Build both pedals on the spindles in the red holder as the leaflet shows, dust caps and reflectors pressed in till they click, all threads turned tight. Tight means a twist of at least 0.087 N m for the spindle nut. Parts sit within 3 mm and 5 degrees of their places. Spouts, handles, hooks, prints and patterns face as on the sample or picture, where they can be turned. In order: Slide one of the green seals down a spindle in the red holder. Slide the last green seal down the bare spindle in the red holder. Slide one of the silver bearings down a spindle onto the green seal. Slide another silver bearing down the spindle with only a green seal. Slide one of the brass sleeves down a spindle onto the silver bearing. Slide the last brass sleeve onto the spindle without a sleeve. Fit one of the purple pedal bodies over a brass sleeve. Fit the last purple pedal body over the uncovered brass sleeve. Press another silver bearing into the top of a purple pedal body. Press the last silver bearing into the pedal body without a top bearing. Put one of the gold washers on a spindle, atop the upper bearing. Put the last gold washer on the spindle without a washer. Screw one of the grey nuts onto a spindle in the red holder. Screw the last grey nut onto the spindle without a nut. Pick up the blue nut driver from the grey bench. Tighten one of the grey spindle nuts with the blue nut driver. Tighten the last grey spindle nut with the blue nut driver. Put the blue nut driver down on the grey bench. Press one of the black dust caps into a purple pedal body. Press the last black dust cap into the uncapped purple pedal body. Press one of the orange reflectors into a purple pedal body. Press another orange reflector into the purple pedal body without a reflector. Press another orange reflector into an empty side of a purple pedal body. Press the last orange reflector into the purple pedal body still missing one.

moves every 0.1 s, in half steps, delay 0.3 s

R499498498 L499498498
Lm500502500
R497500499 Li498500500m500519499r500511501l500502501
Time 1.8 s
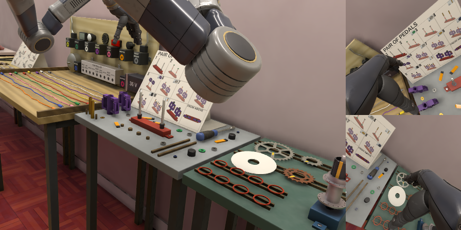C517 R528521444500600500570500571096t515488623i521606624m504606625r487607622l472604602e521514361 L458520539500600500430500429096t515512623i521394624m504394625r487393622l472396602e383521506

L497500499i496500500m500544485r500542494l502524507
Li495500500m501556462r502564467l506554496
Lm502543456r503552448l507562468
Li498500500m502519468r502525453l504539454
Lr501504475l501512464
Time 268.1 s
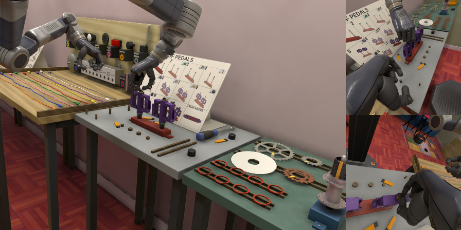C517 R475564520500600500402500481000t517535606i519555608m506543571r490541563l479540557e508495456 L421553538503588453400500494014t518473606i517433608m506456574r490460566l479461560e363538499

R506502498500594500500t501508496i502491495m500500499r500500499l500500499
R505502496503596501500e546504423
R505502496503590501500t501509495i502490494m500500499r500500499
R504502494500580500500
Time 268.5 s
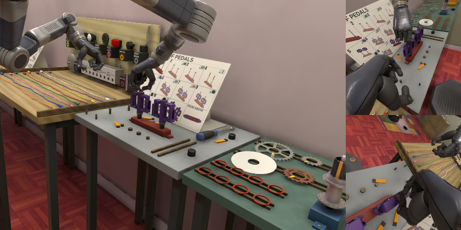C517 R475564520501600499407501536000t517535606i519555608m506543569r490541562l478540556e518498441 L421553538503588453400500494014t518473606i517433608m506456574r490460566l479461560e363538499

R504502494500572500500t502511494i502488493m500500499r500501499l501500499e518484475
R503502492501568502500e504518472
R503502492501570502500e490548471
R501502493500570500500t502512493i503487492m500501499r500500499l500500499
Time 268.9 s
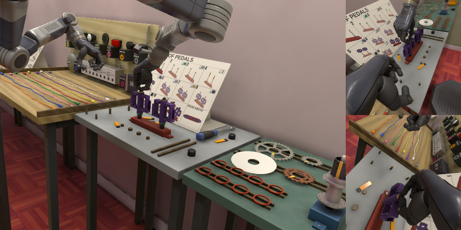C517 R476564520501600499444501583000t517535606i519555608m506543568r490541561l478540555e524495432 L421553538503588453400500494014t518473606i517433608m506456574r490460566l479461560e363538499

R501502493500574500500
R501502493502586499500t502514492i503486491m500500499r500500498
R501502493502596499500
R501502493500602500500i503485490m500500499l500501499e439552542
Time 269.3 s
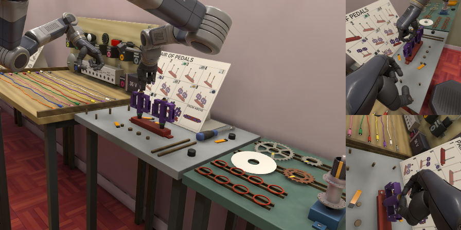C517 R476564520500600499493501600000t517535606i519555608m506544567r490541560l478540554e521505428 L421553538503588453400500494014t518473606i517433608m506456574r490460566l479461560e363538499

R500502494500604500500t502515491i503484490
R500502494502602499500e430524567
R498502494502602499500t503517490i503483489m500500499r500501499e435506574
R498502494500602500500
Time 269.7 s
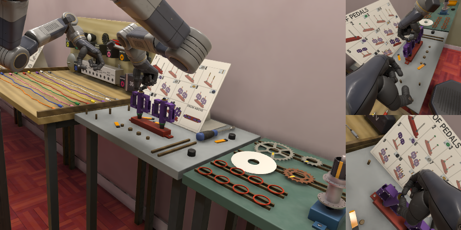C517 R477565520500600500562500578000t517535606i519555608m506544566r490541559l478541553e508517436 L421553538503588453400500494014t518473606i517433608m506456574r490460566l479461560e363538499

R498502494500602500500t503518489i504483488m500500499l501500499e427494569
R497502497500602500500
R497502497500602500500t503519488i504482487m500500499r500500499
R497502497501602502500e450456562
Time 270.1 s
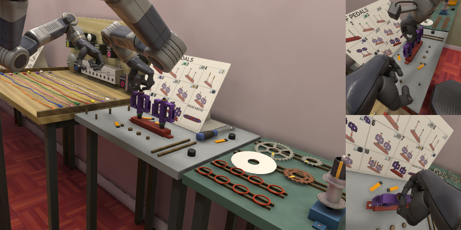C517 R476564519500600500599500514000t517535606i519555609m506544565r490542558l478541553e494517451 L421553538503588453400500494014t518473606i517433608m506456574r490460566l479461560e363538499

R497502497500598500500t503520487i504481486e470432564
R497502499500584500500e472444548
R497500499502564499500t502515491i503485490
R499500498503534501500t501505498i501495498
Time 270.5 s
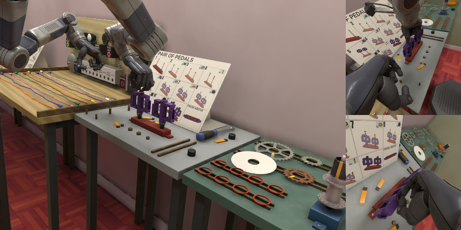C517 R476565519501600500581499442000t517535606i519555609m506544565r490542557l479541552e482508464 L421553538503588453400500494014t518473606i517433608m506456574r490460566l479461560e363538499

R499498498501510502500t500499500i499501500e497488508
Rt500497500i499502500
R499498498500494500500t500496500i499504500
R499500498500472500500t500495500i499506500m500500501r500500501
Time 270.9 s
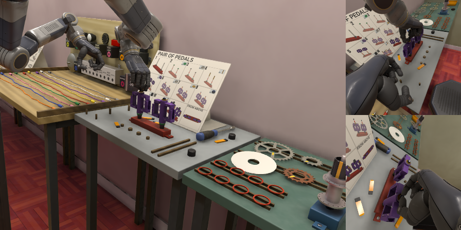C517 R476564519500600500561500421000t517535607i519555609m506544565r490542557l479541552e479504468 L421553538503588453400500494014t518473606i517433608m506456574r490460566l479461560e363538499

R501500497500446500500t500498500i499506499m500500502r500500502l500499502
R502500495500422500500t501500500i500504499m500500506r500497504l501497503
R504500494500406500500m500499507r500498506l500499505e562510466
R503500497500402500500m500500506l500499504
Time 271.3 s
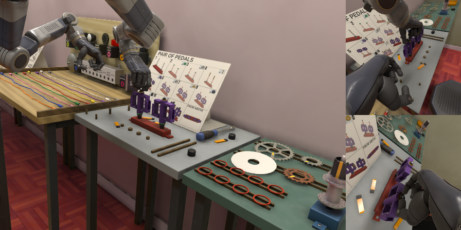C517 R475565519500600500576499435007t517530606i518561609m506544565r490542558l479541553e482505466 L421553538503588453400500494014t518473606i517433608m506456574r490460566l479461560e363538499

R501500497500400500500m500500504e571496458
R501498497500400500500r500500502l500500502
R502498499500400500500r500500502e576480449
R500498500500400500500m500500501l500500502
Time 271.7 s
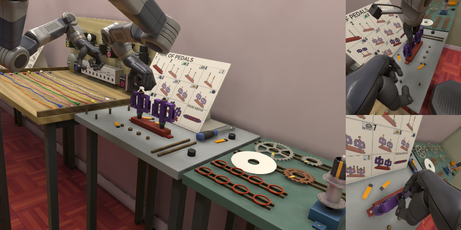C517 R476565519501600500600499503007t518531606i518563608m506544573r490540564l478539558e497507457 L421553538503588453400500494014t518473606i517433608m506456574r490460566l479461560e363538499

R499498498498400501500e573468442
R499498498498400501500
R502500499501400502500e561454443
R500500500501400502500
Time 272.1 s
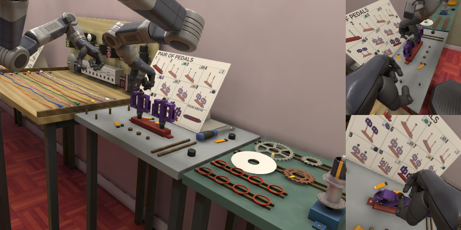C517 R476565519501600500570500571007t518531606i518563608m506544574r490540566l478539560e513502446 L421553538503588453400500494014t518473606i517433608m506456574r490460566l479461560e363538499

R500498500501406502500e539430473
R501496502501426502500
R502496504501444502500
R499498503501452502500
